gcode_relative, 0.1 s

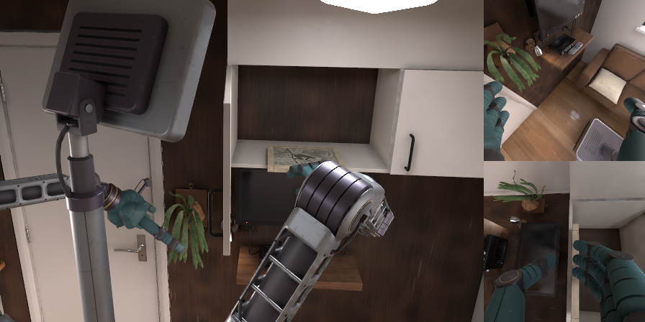R 729 -406 1557, 86 50 -9, 8 4 100, 40, tips 0 -35 232, 37 33 235, 0 33 235, -37 32 234. L 699 69 1359, 41 -58 -71, -79 -62 5, 202, tips 0 147 212, 37 -144 216, 0 -144 217, -37 -144 216. Camera -634 -286 2128, 94 6 -34, 7 -100 1

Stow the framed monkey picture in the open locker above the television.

T1 G91 G1 X14.4 Y0.1 Z0.3 A0.0 B0.0 C0.0 S39.8
T2 G91 G1 X0.3 Y-0.2 Z-0.1
